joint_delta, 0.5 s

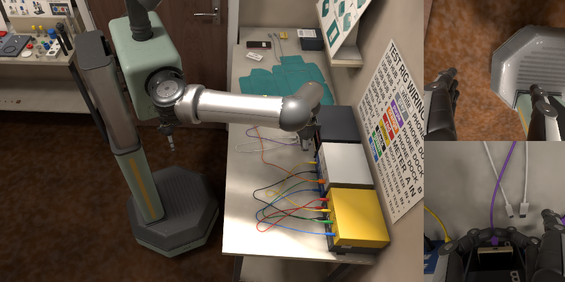R joints 101 41 -125 92 -60 3 72, 579 -292 850, 9 -1 -100, 38 93 2, 0, tips 0 -11 129, 23 87 141, 0 5 131, -23 93 137. L joints 29 41 -128 90 -3 -41 -151, 97 255 470, 0 0 -100, 0 -100 0, 126, tips 0 76 145, 23 -74 147, 0 -74 147, -23 -74 147. Torso joints 731. Base. Camera -42 -901 1891, 21 58 -79, 93 -36 -2

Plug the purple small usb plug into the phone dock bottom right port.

R497489505507490458559500t500504498i500501499m500495497r500501499 B500500500
